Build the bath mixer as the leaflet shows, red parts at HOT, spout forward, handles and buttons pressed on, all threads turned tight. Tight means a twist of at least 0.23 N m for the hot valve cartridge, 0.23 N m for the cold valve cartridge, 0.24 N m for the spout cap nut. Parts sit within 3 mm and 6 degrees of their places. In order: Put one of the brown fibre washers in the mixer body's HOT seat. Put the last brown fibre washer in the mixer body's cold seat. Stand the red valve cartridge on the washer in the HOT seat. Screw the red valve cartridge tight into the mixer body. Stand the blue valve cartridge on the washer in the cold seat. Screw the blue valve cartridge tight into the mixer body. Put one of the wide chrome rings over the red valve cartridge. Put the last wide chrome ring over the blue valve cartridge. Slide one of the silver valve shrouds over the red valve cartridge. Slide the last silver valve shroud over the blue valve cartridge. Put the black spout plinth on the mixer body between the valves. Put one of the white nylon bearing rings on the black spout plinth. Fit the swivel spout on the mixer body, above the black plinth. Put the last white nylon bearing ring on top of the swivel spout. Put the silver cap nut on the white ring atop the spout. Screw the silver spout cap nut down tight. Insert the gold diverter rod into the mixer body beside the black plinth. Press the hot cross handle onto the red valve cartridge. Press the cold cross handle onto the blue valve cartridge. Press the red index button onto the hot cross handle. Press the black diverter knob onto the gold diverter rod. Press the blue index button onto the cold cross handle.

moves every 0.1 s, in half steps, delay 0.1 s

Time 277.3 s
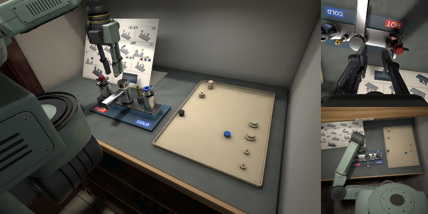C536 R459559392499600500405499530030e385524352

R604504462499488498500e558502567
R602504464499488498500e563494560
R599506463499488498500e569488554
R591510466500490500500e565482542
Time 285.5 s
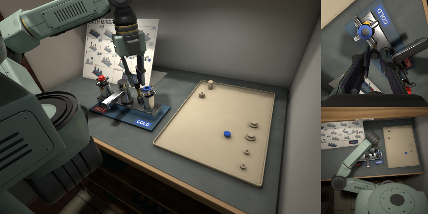C536 R475565382500600500411500454020e390527361

hold
R500500500500500500510
R500500500500500500508
hold
hold
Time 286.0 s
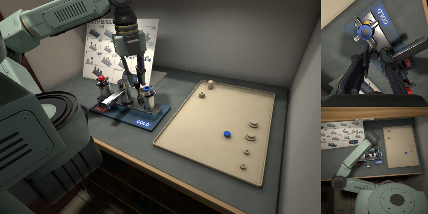C536 R475565382500600500411500454027e391527361

R502492499
R506480498
R514474492
R527480486
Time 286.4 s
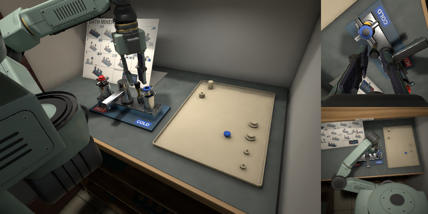C536 R476562382500600500411500454028e392525361

R544488476
R563498464e548492537
R577510457e565504552
R588518451e575494550
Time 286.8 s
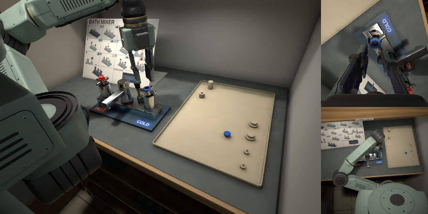C536 R486560376500600500411500454028e402523368

R591528449e579484542
R590538450e585506550
R591546452e592514549
R588548451e595522547
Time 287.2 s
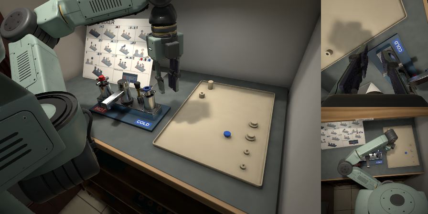C536 R505567365499600500411499454028e420522378

R588548451e602526542
R588550451e602520532
R585548454e596504517
R581544454e592498508
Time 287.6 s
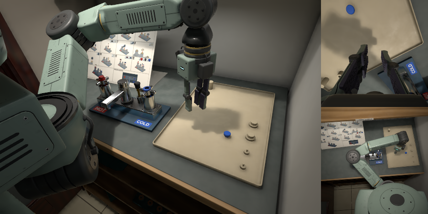C536 R524577355499600500411499454028e442525384

R574540459e584504504
R563534467e577528508
R549526475e563540512
R533518484e543528506
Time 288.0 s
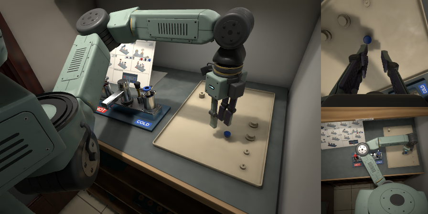C536 R539585346499600500411499454028e459529386

R520512490
hold
R502500499
hold
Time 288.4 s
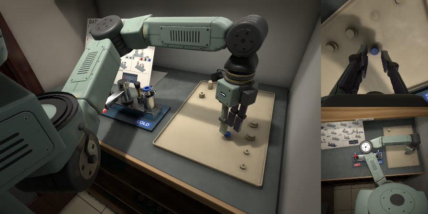C536 R542587345499600500411500454028e462531386

hold
R500506500
R500514500
R500520500
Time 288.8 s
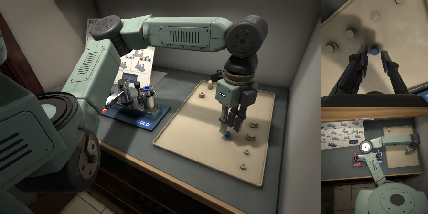C536 R542588345500600500411500454028e462531386

R500522500
R500516500
hold
hold
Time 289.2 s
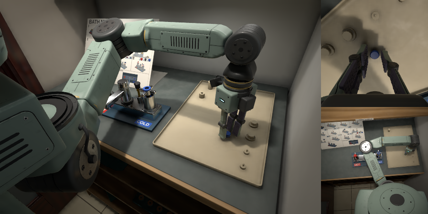C536 R542592345500600500411500454028e463533387

R500500500500500500482
hold
hold
hold
hold
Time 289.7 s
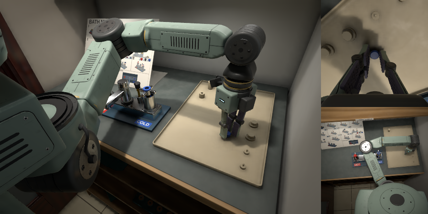C536 R542592345500600500411500454019e463533387

hold
hold
hold
hold
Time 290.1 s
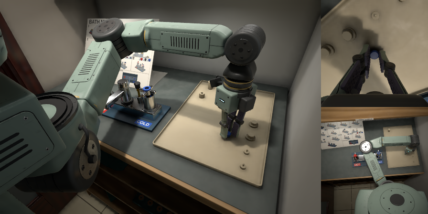C536 R542592345500600500411500454018e463533387

hold
R494486502
R486470505
R471460514
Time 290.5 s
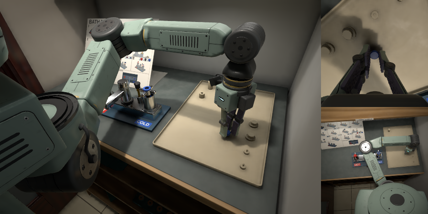C536 R541589345500600500411500454018e461531386

R453458524
R433456533
R419450541e407498498
R411448544e402504494
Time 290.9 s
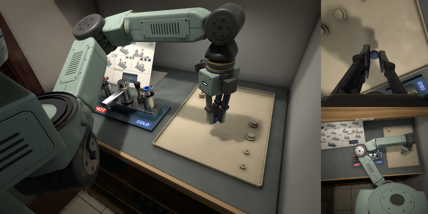C536 R528579352501600500411501454018e445529386

R409450545e406506489
R408450547
R408448547
R408448547e405490464
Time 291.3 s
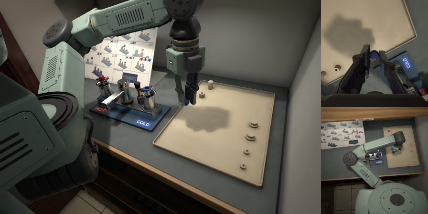C536 R509568361501600500411501454018e424531383

R411450547e407480453
R417452542e420484454
R426458538e429476450
R441472530e444480456
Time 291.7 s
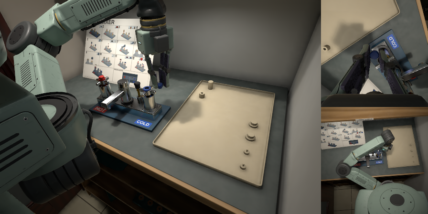C536 R491558370500600500411500454018e406527373

R453484524
R472504515
R484516509
R492514503
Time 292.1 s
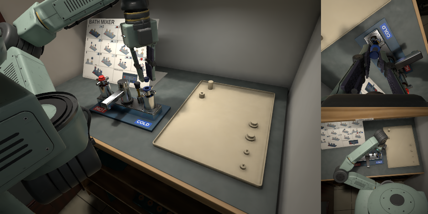C536 R484557374500600500411500454018e400528369

R498506501
hold
hold
R500508500
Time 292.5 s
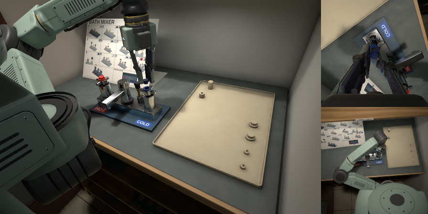C536 R484558374500600500411500454018e399528369

R502516499
R502518499e496502498
R500514500e493492490
R500512500e492484486
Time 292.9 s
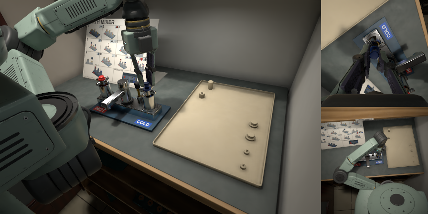C536 R484562374499600500411500454018e398528368

R500508500e493484487
R500508500e496490491
R500508500
hold
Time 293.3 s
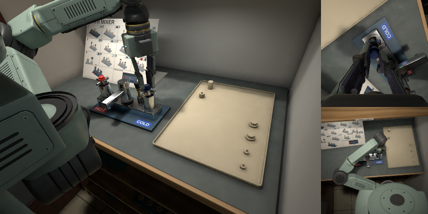C536 R484563374500600500411500454018e397526367

R500502500
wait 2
R500506500
R500510500
R500514500
R500518500
R500520500
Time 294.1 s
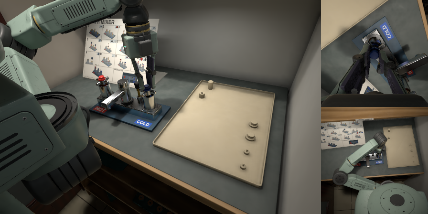C536 R484563374500600500411500454018e397526367

R500522500
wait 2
R500512500
R500504500
R500498500
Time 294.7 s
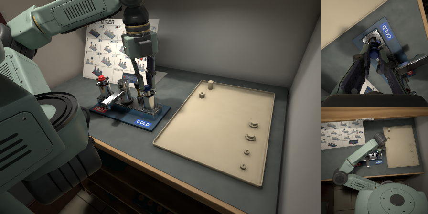C536 R484564374500600500411500454018e397526366

R500496500
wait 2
R500496500500500500510
R500496500500500500508
hold
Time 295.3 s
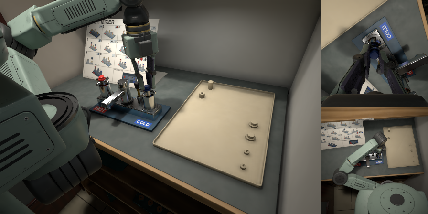C536 R484563374500600500411500454020e397526366

hold
R502494499
R502480499
R503470493
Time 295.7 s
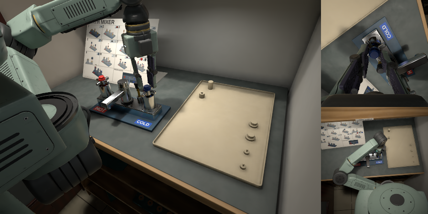C536 R484562374500600500411500454026e398525366

R502468486
R505476469500500500540
R509482451500500500540
R514488433500500500540e515492507
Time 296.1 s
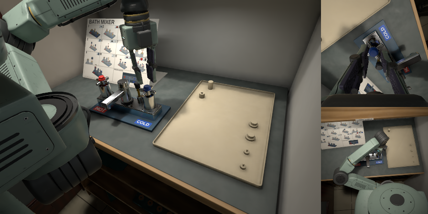C536 R485556369500600500411500454029e399521365

R518492418500500500540e527500520
R519494410498500501540e529490516
R519494413498500501540e529480509
R516494420498500501532e536488516
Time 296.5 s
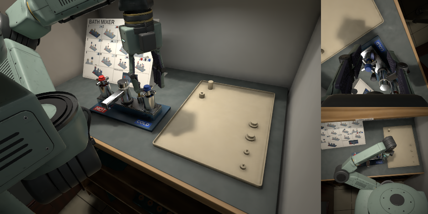C536 R488554352499600501411500454062e404519367

R514496433e536494519
R511496450e524490510
R509496464
R505498479499500498500
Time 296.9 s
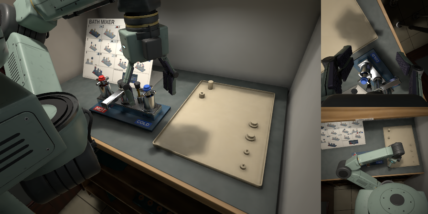C536 R491553339499600501411499454089e410516369

R501500492
hold
hold
hold
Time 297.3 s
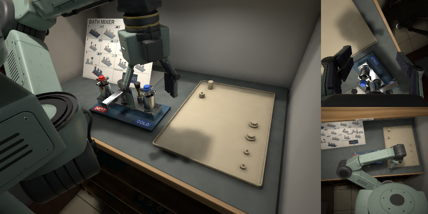C536 R491553337500600500411500454089e410516369

hold
hold
hold
hold
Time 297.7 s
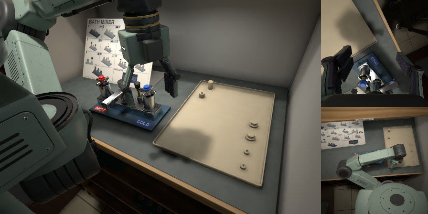C536 R491553337500600500411500454089e410516369

hold
hold
hold
hold
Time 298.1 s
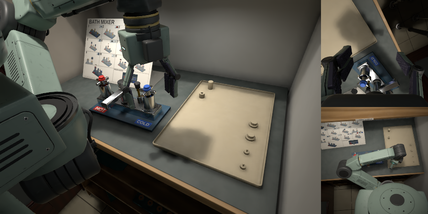C536 R491553337500600500411500454089e410516369

done
